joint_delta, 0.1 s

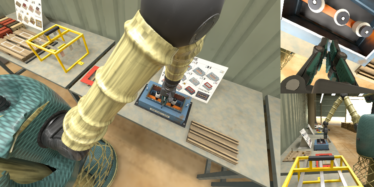R joints 163 25 -24 128 -31 -29 -9, 502 -490 149, 0 -1 -100, 9 -100 1, 9. Torso joints 650. Base. Camera 16 -474 863, 55 17 -82, 37 -93 5

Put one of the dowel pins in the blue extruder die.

R490504498503499517503491 B500500500
